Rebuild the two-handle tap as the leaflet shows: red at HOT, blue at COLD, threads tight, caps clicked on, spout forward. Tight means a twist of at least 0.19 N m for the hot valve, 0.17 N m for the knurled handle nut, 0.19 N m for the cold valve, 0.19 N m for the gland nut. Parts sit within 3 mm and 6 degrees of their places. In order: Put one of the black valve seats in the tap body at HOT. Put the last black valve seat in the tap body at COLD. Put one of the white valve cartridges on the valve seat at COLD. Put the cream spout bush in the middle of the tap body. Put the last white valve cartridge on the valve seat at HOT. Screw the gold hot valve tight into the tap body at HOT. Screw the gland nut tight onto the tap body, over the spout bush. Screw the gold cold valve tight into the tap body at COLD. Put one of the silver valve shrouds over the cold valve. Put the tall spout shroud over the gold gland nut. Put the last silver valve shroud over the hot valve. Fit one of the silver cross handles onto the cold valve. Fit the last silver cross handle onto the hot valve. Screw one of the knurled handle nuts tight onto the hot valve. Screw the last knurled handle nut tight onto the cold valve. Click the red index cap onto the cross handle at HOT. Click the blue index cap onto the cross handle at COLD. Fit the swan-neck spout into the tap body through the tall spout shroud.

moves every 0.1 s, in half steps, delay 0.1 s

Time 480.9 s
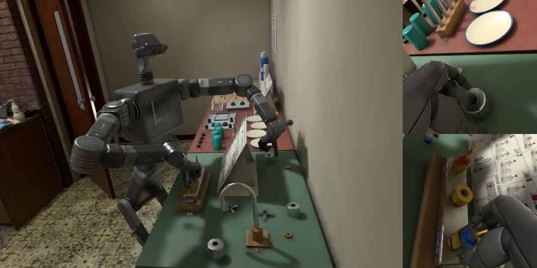C521 R469658511500600500561500579018t514524624i516568626m506546564r490542556l478542551e397585446 L575670589518598509545500411040t515491624i515415625m506456574r490460566l479461560e546581616

R490498500498574499500t503511498i501484496e451570517
R491498498498546499500t501503499i500495499r499500500
Rt500499500i501500500r500499500
Rt499498500i501500500
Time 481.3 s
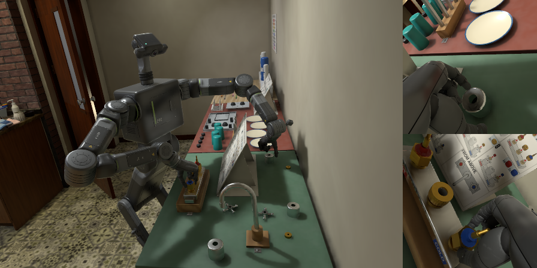C521 R469658511500600500591500542018t514525624i515570626m506546563r490543556l478542551e388597449 L575670589518598509545500411040t515491624i515415625m506456574r490460566l479461560e546581616

R494500501500492500500t500497500i501500500
R496500502500464500500t499496500i500500499e513472493
R495500503499434502500t500494500i500505499m500500502r500500502l500499501e535444485
R496500502499422502500i500505499m500499504r500499504l500498504e551436485
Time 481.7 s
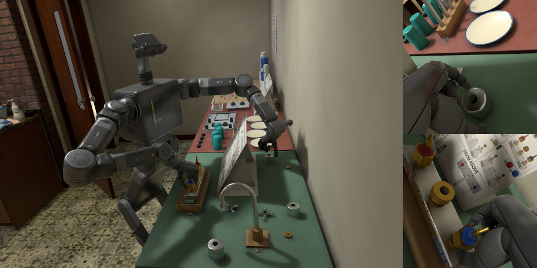C521 R468658510500600500586500550023t514522624i515574626m506546563r490542556l478542551e389595448 L575670589518598509545500411040t515491624i515415625m506456574r490460566l479461560e546581616

R497500503500422500500t501497500m500498510r500497504l501497504
R497500503500424500500i500501500m500499508r500499506l501499505
R496500505500416500500i500499500m500500512
R495502506500402500500m500501511l500500503
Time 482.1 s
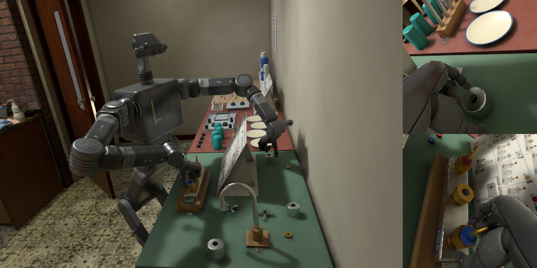C521 R469658510500600500541500591028t515517624i515578625m506543569r490540562l478539556e402586446 L575670589518598509545500411040t515491624i515415625m506456574r490460566l479461560e546581616

R492504507499392502500m500502511r500500502l500499502e594510512
R491506508499388502500r500500502l500500502e601510518
R491502505499388502500m499502505r500500502e605504526
R492500504499390502500m499501504e599504531
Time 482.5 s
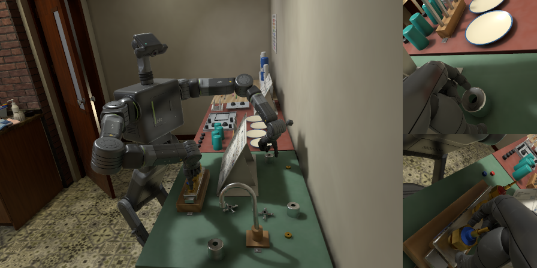C521 R469658510501600500476500597028t515517624i515577625m506544579r490540565l478539559e416587448 L575670589518598509545500411040t515491624i515415625m506456574r490460566l479461560e546581616

R492500501499390502500e596502537
R493502499497390500500
R494502498498392499500m500500501e584484542
R495500496500392500500m501500496e579476546
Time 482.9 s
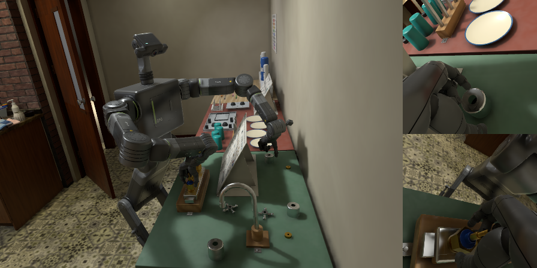C521 R468658511500600500409500542029t515517624i516577625m505544581r490541566l478539559e440587457 L575670589518598509545500411040t515491624i515415625m506456574r490460566l479461560e546581616

R497498497500392500500t500504500i499496500m501499494
R497500497500394500500t500500501m500499494e555484540
R497500500500420500500i500495500m500499496
R497498500498460499500t500498500i500495500
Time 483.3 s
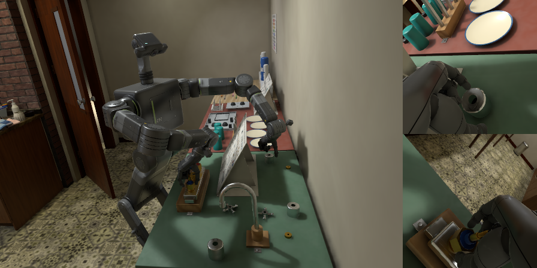C521 R468659511500600500405500468026t515518624i515574625m506544576r490541566l478539559e452583465 L575670589518598509545500411040t515491624i515415625m506456574r490460566l479461560e546581616

Ri500495500
R498498499500500500500i500495500
Ri500495500
Ri500495500
